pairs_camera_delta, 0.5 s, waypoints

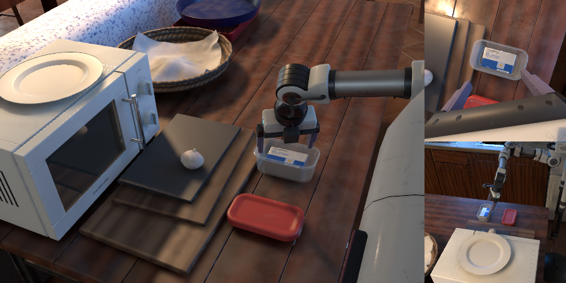R 173 8 1052, 6 53 84, 100 -9 -1, 107. Camera 1561, -6 -79 -61

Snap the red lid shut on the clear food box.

position x=-18 y=+47 z=-56 rotation rx=-3.5 ry=-27.6 rz=-21.1
